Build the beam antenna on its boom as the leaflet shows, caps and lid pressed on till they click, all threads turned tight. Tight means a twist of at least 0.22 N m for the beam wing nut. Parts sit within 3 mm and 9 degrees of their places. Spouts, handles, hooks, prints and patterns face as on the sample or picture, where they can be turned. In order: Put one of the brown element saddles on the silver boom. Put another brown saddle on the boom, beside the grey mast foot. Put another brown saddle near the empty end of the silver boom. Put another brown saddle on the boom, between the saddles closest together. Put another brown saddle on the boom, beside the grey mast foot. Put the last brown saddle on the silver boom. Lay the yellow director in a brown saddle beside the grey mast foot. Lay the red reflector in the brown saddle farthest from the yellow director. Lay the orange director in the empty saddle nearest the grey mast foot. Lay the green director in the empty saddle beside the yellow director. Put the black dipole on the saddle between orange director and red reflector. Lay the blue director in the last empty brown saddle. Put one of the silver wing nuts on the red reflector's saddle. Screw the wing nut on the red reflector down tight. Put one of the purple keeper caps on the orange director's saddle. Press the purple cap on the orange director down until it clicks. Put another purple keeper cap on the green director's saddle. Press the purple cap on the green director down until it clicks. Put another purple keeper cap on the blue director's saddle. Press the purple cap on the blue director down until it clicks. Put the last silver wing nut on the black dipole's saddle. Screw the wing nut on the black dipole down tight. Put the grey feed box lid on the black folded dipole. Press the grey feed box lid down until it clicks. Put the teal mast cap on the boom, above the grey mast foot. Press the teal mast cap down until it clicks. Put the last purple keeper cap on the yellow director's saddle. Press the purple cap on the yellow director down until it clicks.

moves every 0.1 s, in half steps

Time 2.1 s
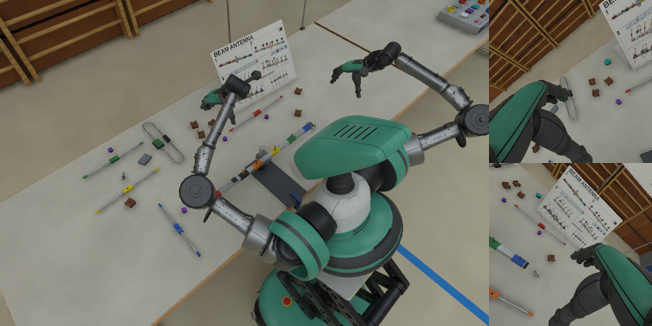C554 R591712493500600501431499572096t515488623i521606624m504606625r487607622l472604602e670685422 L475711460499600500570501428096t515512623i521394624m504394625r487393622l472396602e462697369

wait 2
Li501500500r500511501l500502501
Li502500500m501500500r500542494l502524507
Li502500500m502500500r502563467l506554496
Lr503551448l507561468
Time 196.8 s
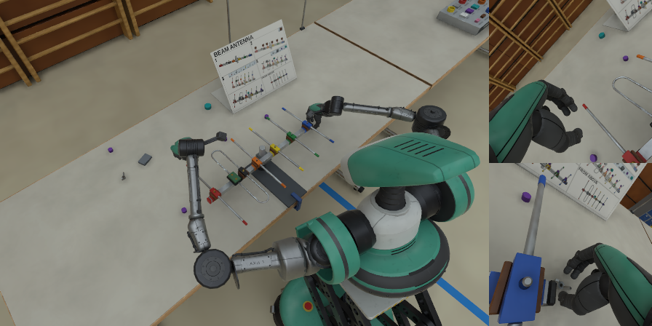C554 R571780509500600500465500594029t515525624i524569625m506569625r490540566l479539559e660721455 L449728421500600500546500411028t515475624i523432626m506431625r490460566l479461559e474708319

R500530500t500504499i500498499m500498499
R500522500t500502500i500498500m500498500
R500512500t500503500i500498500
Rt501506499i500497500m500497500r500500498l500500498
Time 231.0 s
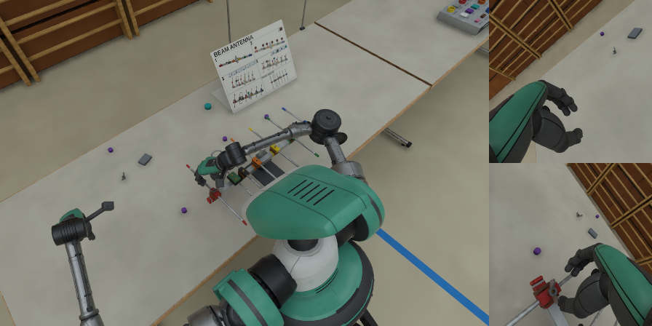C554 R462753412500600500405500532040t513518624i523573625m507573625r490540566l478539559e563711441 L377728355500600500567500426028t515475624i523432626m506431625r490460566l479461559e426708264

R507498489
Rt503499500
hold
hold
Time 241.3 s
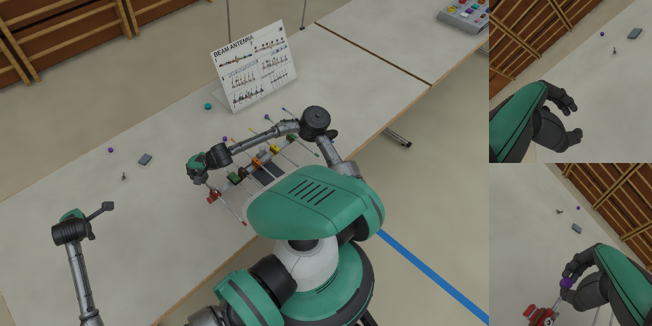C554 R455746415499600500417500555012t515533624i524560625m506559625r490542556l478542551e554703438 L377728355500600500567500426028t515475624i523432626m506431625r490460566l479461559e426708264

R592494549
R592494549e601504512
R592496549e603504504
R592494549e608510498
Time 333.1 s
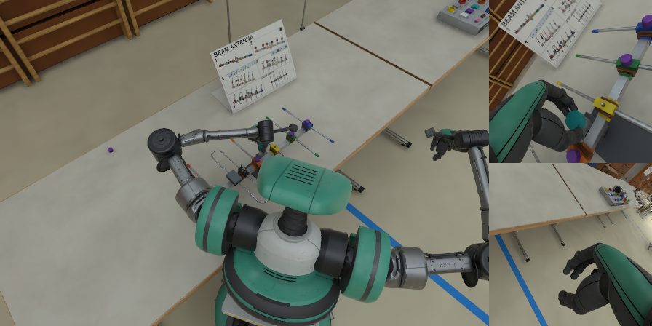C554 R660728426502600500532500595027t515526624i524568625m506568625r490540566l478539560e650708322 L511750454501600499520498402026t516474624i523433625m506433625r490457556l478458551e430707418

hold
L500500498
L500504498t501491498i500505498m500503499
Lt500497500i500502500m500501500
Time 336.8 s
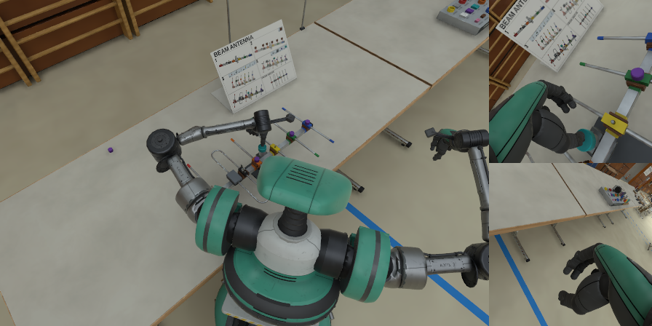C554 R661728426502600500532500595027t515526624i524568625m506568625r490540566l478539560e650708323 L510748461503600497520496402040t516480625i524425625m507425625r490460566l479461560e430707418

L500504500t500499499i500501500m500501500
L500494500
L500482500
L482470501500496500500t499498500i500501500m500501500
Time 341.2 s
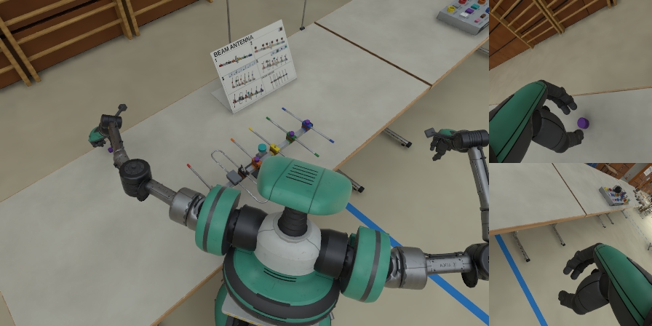C554 R660728426502600500532500595027t515526624i524568625m506568625r490540566l478539560e650708322 L345777479500600501595501468034t515477625i524428626m507428626r490460566l478461560e409717395

L496540500t500498500i500503500m500503500
L498530500t500494499i500504499m500503499r500500499l500500499
L500522500t500498500i500503500m500503500r500501500
Li500501500m500501500r500501500
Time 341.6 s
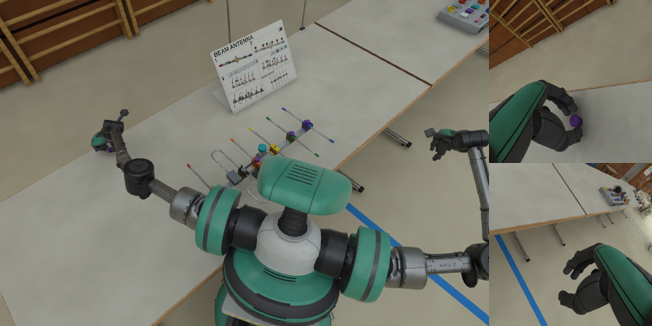C554 R660728426502600500532500595027t515526624i524568625m506568625r490540566l478539560e650708322 L345783479500600501595501468028t515474624i524432626m507431625r490460566l478461559e410719397

L500502500r500500501l501500500
Lr500499500
Lt500495500i500506500m500505500
Lt500494500
Lt500494500i500506500m500506500
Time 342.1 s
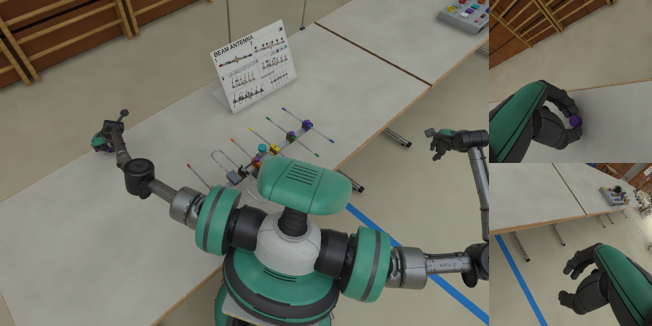C554 R660728426502600500532500595027t515526624i524568625m506568625r490540566l478539560e650708322 L345783479500600501595501468019t515470625i524437626m507436626r490460566l479461559e410719397

Lt500495500i500506500m500506500
Lt500495500i500506500m500506500
Lt500500499i500501500m500506500
Lt500495499i499503499m500502499
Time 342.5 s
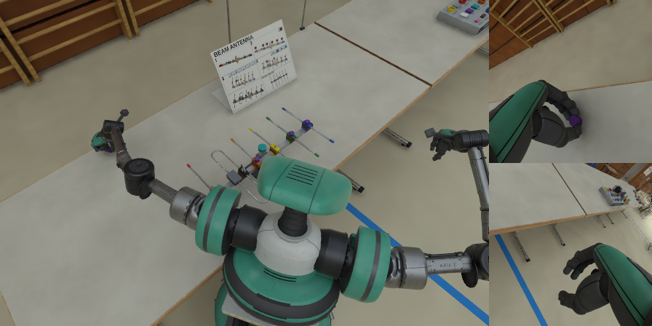C554 R660728426502600500532500595027t515526624i524568625m506568625r490540566l478539560e650708322 L345783479500600501595501468015t515470625i524440626m507441626r490460566l479461559e410719397

Lt501490497i499505498m499502498r500500498l500500499
Lt501488497r500500497l500500497
Lt501490497m500503498
Lr500500497l501500497
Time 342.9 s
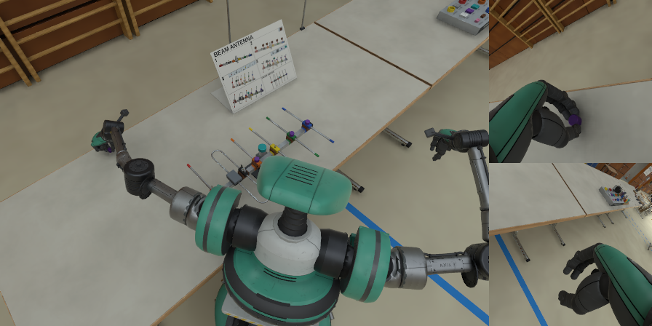C554 R660728426502600500532500595027t515526624i524568625m506568625r490540566l478539560e650708322 L345783479500600501595501468013t515468624i524440626m506440625r490460563l479461557e410719397

Lm500504498r500500497
Li499506498l501499498
Lr500500497l500499498
hold
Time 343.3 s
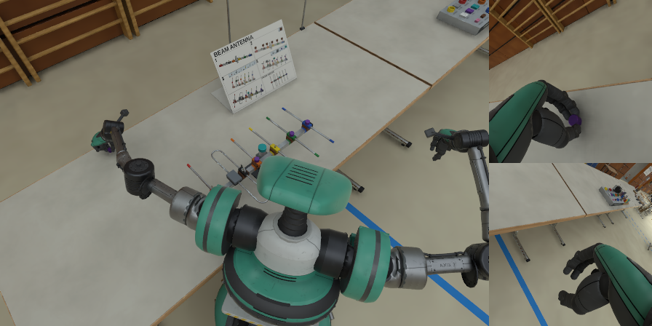C554 R660728426502600500532500595027t515526624i524568625m506568625r490540566l478539560e650708322 L345783479500600501595501468013t515468624i524440626m506440625r490460560l479460554e410719397

L500492500r500499497l500500498
L502480500t502490497l500499498
L516466497500504500500
L538456495500510500500r499499498l500499499
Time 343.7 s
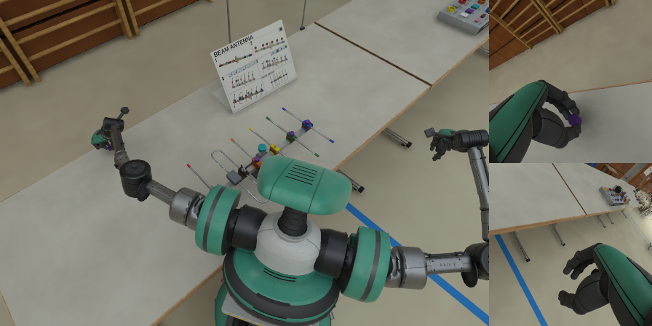C554 R660728426502600500532500595027t515526624i524568625m506568625r490540566l478539560e650708322 L347778479499600501594501466012t515467624i524440626m506440625r491459558l479459552e409718395

L566458491500518500500
L589466489500526500500i498506498m500505498r499499499l500499499
L603474486498530500500t502488497i498507498r500498499e473500430
L609476486498530498500e481506441
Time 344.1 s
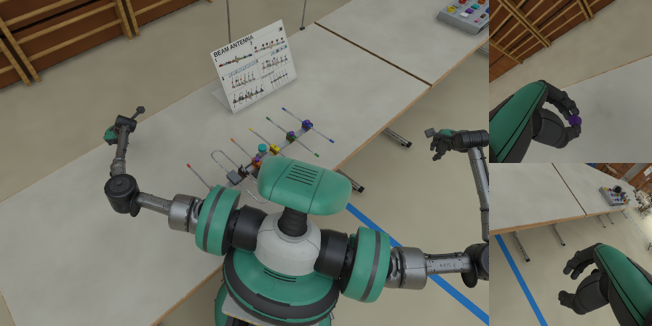C554 R660728426502600500532500595027t515526624i524568625m506568625r490540566l478539560e650708323 L366771476498600501586502449012t515468624i524440626m506440625r490457556l478458551e402715380

L609480488498532498500e484508451
L609478488500532498500
L607476488500532498500
L607480486498530498500
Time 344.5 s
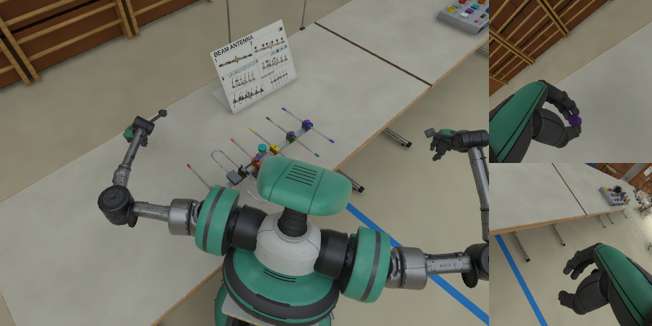C554 R660728426502600500532500595027t515526624i524568625m506568625r490540566l478539560e650708323 L389766474498600502573502431012t515467624i524440626m506440625r490457556l478458551e400716370

L609478488498530498500
L609480488498532498500
L609478488498532498500e497506492
L609478488498532498500e500508500
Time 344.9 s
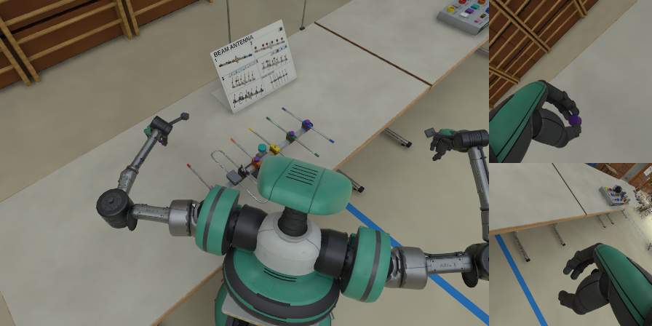C554 R660728426502600500532500595027t515526624i524568625m506568625r490540566l478539560e650708322 L412761471499600501555502417012t515467624i524440626m506440625r490457556l478458551e399717367

L607478488500532498500
L607480488498530498500
L607476488498530498500
L607478488498532500500
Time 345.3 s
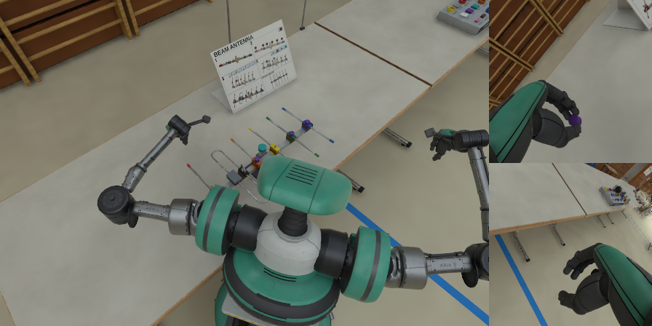C554 R660728426502600500532500595027t515526624i524568625m506568625r490540566l478539560e650708322 L435756468499600501535501406012t515467624i524440626m506440625r490457556l478458551e400716370

L607476486500532500500
L607476488500530498500
L607478488500530498500
L607478488500530500500
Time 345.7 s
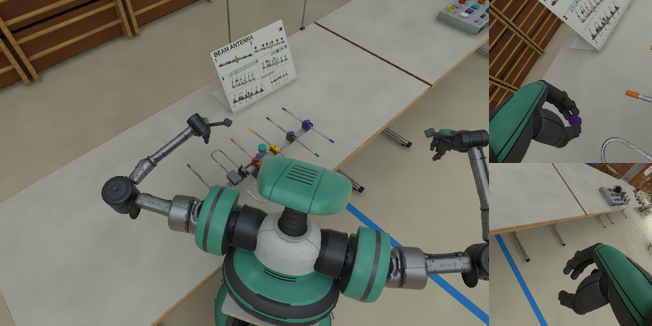C554 R660728426502600500532500595027t515526624i524568625m506568625r490540566l478539560e650708322 L458751466499600501513501401012t515467624i524440626m506440625r490457556l478458551e402715378

L605476486498530500500
L605476486498530498500
L605476488500530498500
L605476488500530500500
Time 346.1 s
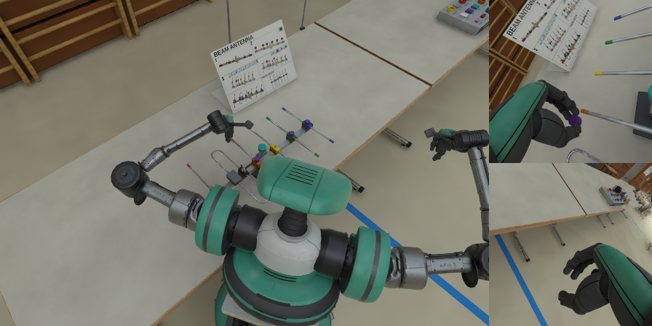C554 R660728426502600500532500595027t515526624i524568625m506568625r490540566l478539560e650708322 L481746463499600501490501400012t515467624i524440626m506440625r490457556l478458551e406713390

L605476488500530500500e535482566
L605478488500532498500
L605476488500532498500
L605476486500530500500
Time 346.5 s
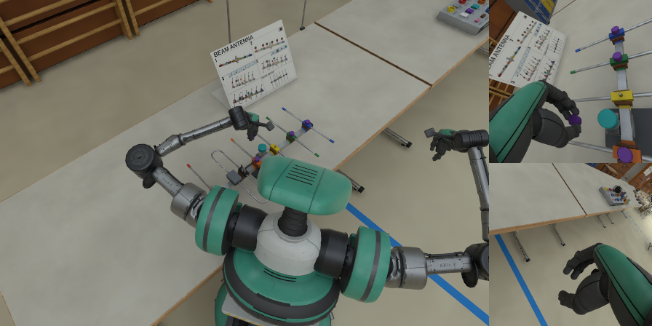C554 R660728426502600500532500595027t515526624i524568625m506568625r490540566l478539560e650708322 L504741460499600501468500405012t515467624i524440626m506440625r490457556l478458551e416709404

L601476488500528500500t501488496i499508497
L595480489500528498500e558478550
L575496490500524498500
L546522494500522498500
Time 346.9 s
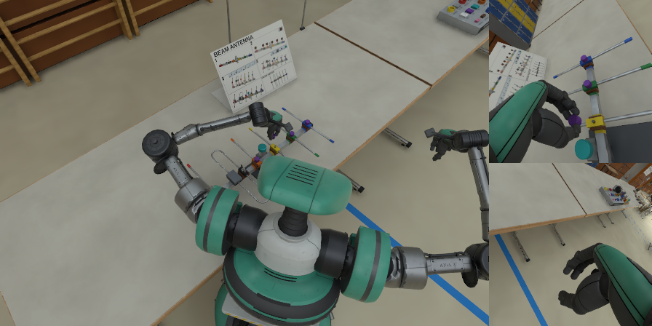C554 R661728426502600500532500595027t515526624i524568625m506568625r490540566l478539560e650708323 L523739458499600500450500413012t515467624i524441625m506440625r490457556l478458551e427705415

L520538496500516498500
L504538500
L498526500502502500500
L500512500
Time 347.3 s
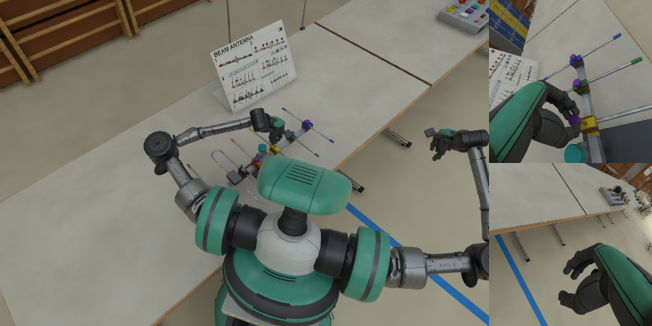C554 R660728426502600500532500595027t515526624i524568625m506568625r490540566l478539560e650708323 L524746458499600501445500416012t515468624i524441625m506440625r490457556l478458551e428708416

hold
hold
hold
L500506498
L504512496
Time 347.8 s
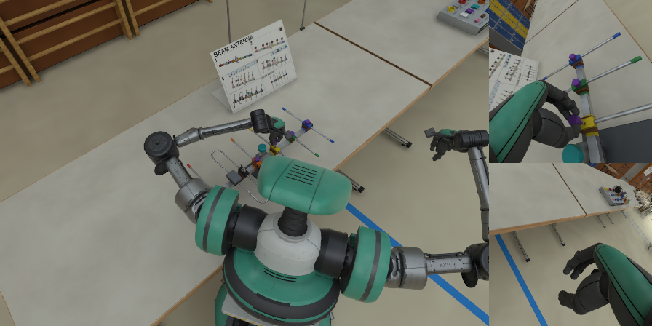C554 R660728426502600500532500595027t515526624i524568625m506568625r490540566l478539560e650708322 L524748458499600501445501416012t515468624i524441625m506440625r490457556l478458551e428708416

L504520496
L502522498
L500520498
L498516498
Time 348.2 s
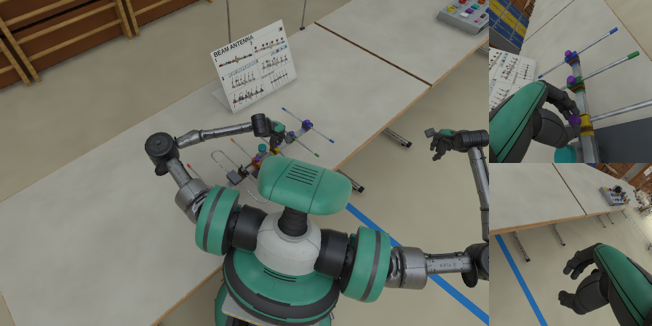C554 R660728426502600500532500595027t515526624i524568625m506568625r490540566l478539560e650708322 L525752457499600501445501416012t515467624i524441625m506440625r490457556l478458551e428710416

L498510500
hold
hold
Lt502491498i498505498m500503499
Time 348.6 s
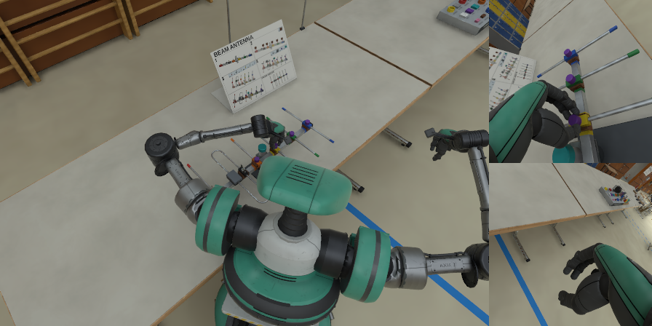C554 R660728426502600500532500595027t515526624i524568625m506568625r490540566l478539560e650708322 L525753457499600501445501416012t515467624i524441625m506440625r490457556l478458551e428710416

Lt501497500i499502500m500501500
Lt500501500i500499500m500499500
Lt500501500
Lt500501500i500498500m500498500
Lt500502500i500498500m500497500
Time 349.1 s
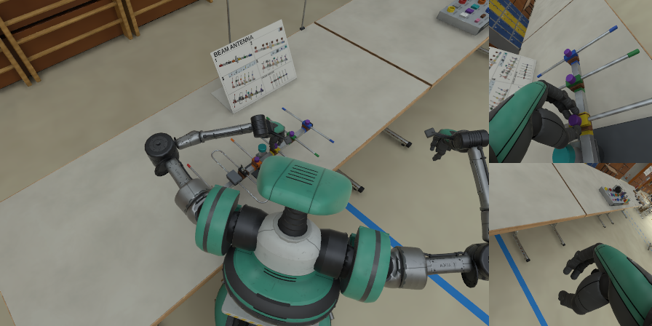C554 R660728426502600500532500595027t515526624i524568625m506568625r490540566l478539560e650708323 L525753458499600501445501416016t514470625i524439626m506439625r490457556l478458551e428710416

Lt500506500i500493500m500494500r500501501l500501501
Lr500501502
Lt500503500m500496500r500502506l501502505
Lr500501504l500501503
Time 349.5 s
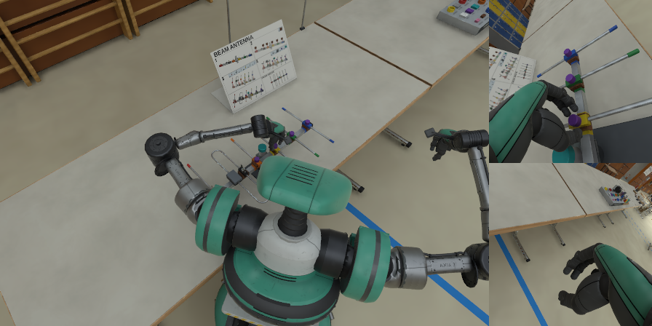C554 R660728426502600500532500595027t515526624i524568625m506568625r490540566l478539560e650708323 L525753457499600501445501416027t514475625i524432626m506433625r490458558l478459553e428710416

Lt501499500i499500500r500501506l501501506
Lr500501505
Ll501501504
hold
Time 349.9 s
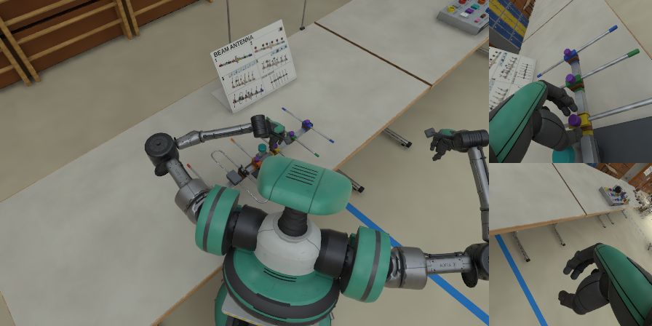C554 R660728426502600500532500595027t515526624i524568625m506568625r490540566l478539560e650708323 L525753458499600501445501416027t515474625i523432626m506432625r490460565l479461559e428710416

Lr500500501
L500496500
L500488500
L502480500
L507476510
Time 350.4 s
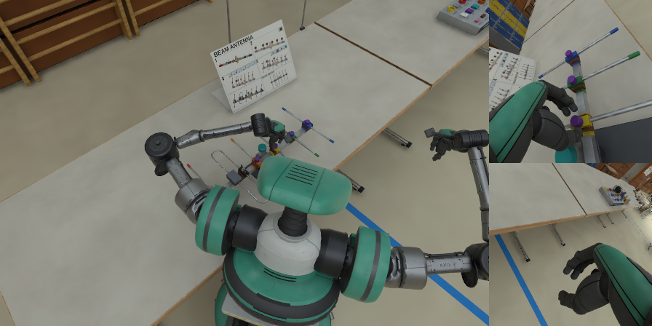C554 R660728426502600500532500595027t515526624i524568625m506568625r490540566l478539560e650708323 L525751458499600501445501416027t515474625i523432626m506432625r490460566l479461559e428710416

L511478517
L512492521
L510508519
L507520514e504498504
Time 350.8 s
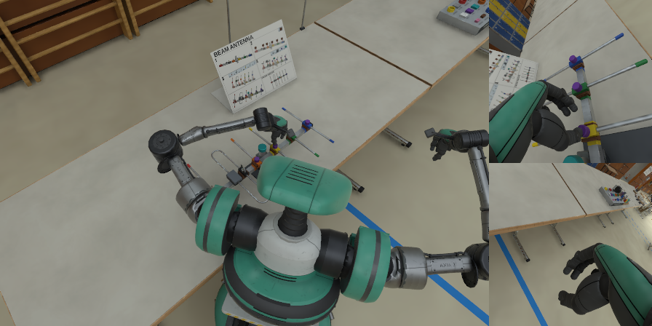C554 R660728426502600500532500595027t515526624i524568625m506568625r490540566l478539560e650708323 L527749462499600501445500416027t515474625i523432626m506432625r490460566l479461559e431709418

L502524506
L500528502
L500534502
L498538504t500498500
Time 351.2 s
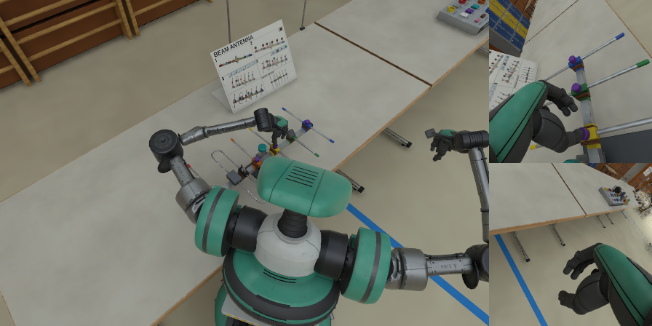C554 R660728425502600500532499595027t515526624i524568625m506568625r490540566l478539560e650708322 L528750462500600501445501416029t515476624i523432626m506432625r490460566l479461559e431708419

L498542504
L498544504t501497500
L498546504t501496500
L496546504500500500500
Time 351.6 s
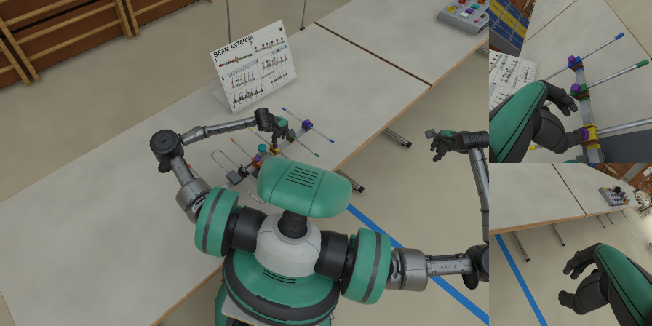C554 R660728425502600500532499595027t515526624i524568625m506568625r490540566l478539560e650708322 L528750462499600501445500416030t514477624i523432626m506432625r490460566l479461559e432709419

Lt502495500
hold
Lt502495501
Lt502494501
hold
L496542504t503494501
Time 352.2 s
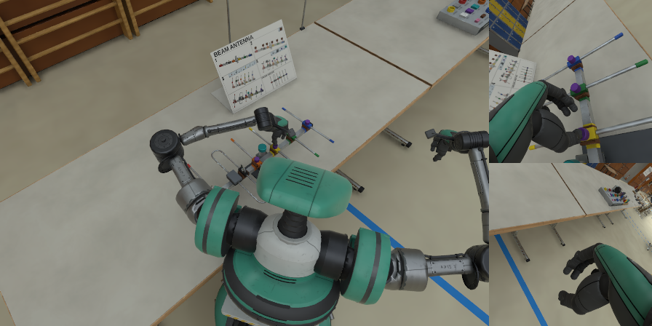C554 R660728425502600500532499595027t515526624i524568625m506568625r490540566l478539560e650708322 L528750462499600500445499417028t514476624i523432626m506432625r490460566l479461559e432709419

L496522502t503494500
L496498500t503494500
L498482502
L494466502t502499500i500498500m500498500
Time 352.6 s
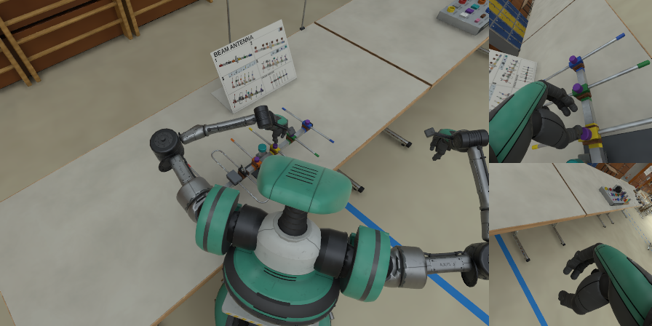C554 R661728426502600500532500595027t515526624i524568625m506568625r490540566l478539560e650708323 L527748463499600500445499416023t517470625i523432626m506432625r490460566l479461559e432709419

L475452508504498500500t499510500i500493500m500493500
L451448520502494500500t498517500i500487500m500488500
L426458534500490500500t498520500i500484500m500484500
L409472541500488498500t499519500i500483500m500483500e455496461
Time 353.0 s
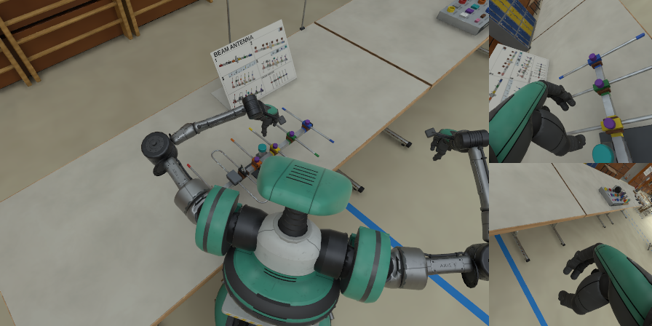C554 R660728426502600500532500595027t515526624i524568625m506568625r490540566l478539560e650708322 L515738468499600501449500414056t515488625i524417626m506417625r490460566l479461559e426707415

L401478546500488500500t500519500i500483500m500482500
L401478546500488500500t501515500i500486500m500482500
L401478544500488500500t500515498i500486499m500485500
L401478546500488500500
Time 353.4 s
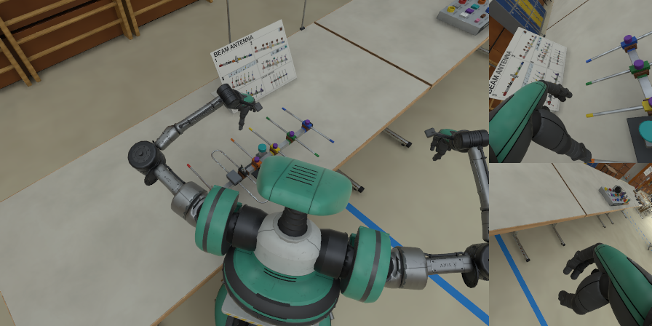C554 R660728426502600500532500595027t515526624i524568625m506568625r490540566l478539560e650708322 L494733477500600501457500410096t515509624i524398625m507396626r490460566l479461559e418708407

L401478546500488500500i500495499
L401478544500488502500
L407480541500488502500i500499500
L417482538502488500500
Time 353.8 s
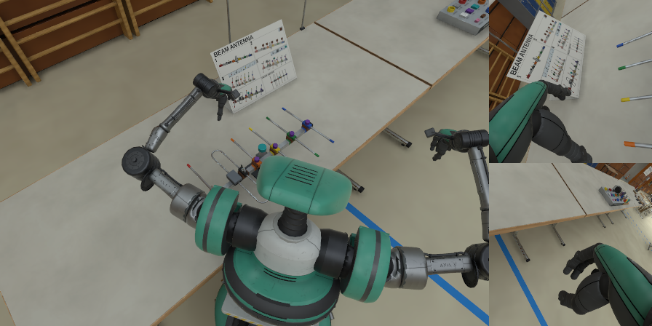C554 R660728426502600500532500595027t515526624i524568625m506568625r490540566l478539560e650708322 L473729486500600500466500406096t515512623i524395624m507394626r490460566l479461559e414709402

L438486529502490500500
L461490517
L485496507
L496500502
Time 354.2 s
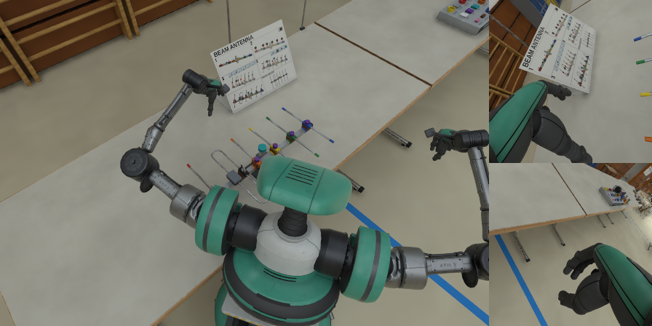C554 R660728426502600500532500595027t515526624i524568625m506568625r490540566l478539560e650708322 L466727490500600501469501405096t515512623i524395625m507394626r490460566l479461559e413709401

hold
hold
hold
hold
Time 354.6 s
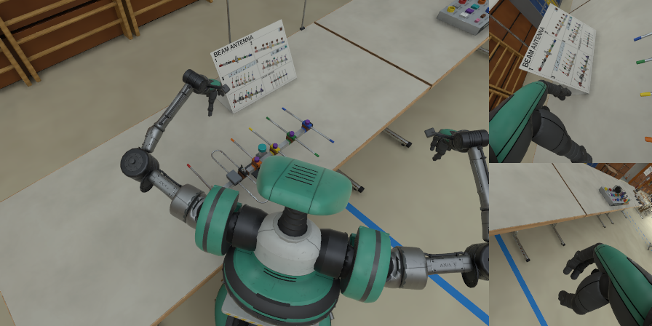C554 R660728426502600500532500595027t515526624i524568625m506568625r490540566l478539560e650708322 L466727490500600501469501405096t515512623i524395625m507394626r490460566l479461559e413709401

hold
hold
hold
hold
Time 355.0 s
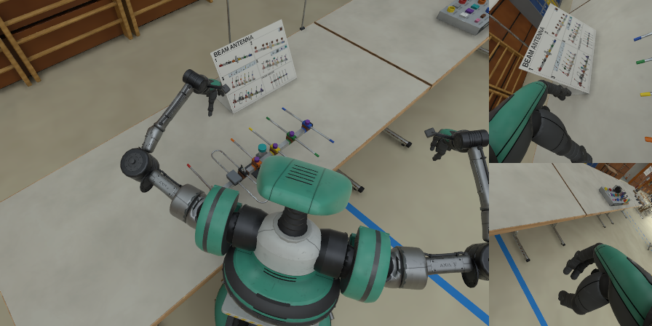C554 R660728426502600500532500595027t515526624i524568625m506568625r490540566l478539560e650708322 L466727490500600501469501405096t515512623i524395625m507394626r490460566l479461559e413709401

done
